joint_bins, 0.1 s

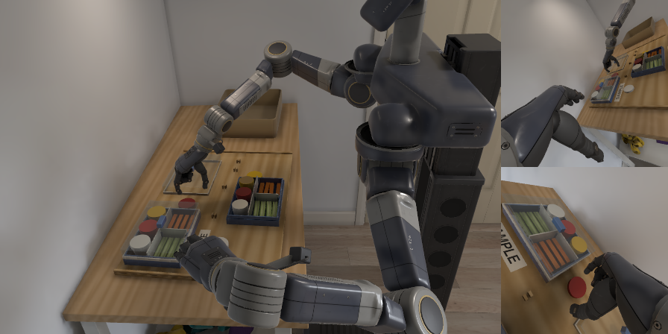R joints 25 97 -113 79 77 -38 40, 602 -62 85, -1 -1 -100, 90 43 -1, 43, tips 15 7 125, 15 87 125, 6 44 74, -9 40 66, -21 39 60. L joints -91 -66 132 79 113 -97 -58, 403 438 249, 26 -31 -91, -59 70 -41, 96, tips 15 12 123, 21 -106 124, 4 -106 125, -13 -107 122, -28 -104 102. Torso joints 541. Base. Camera 230 926 788, 15 -84 -52, -99 -14 -6

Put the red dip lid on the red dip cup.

123 122 124 120 118 128 143 115 128 128 128 128 128 128 128 128 128 128 128 128 128 128 128 128 128 128 128 128 128 128 255 128 128 128 128 128 128 128 128 128 128 128 128 128 128 128 128 128 128 128
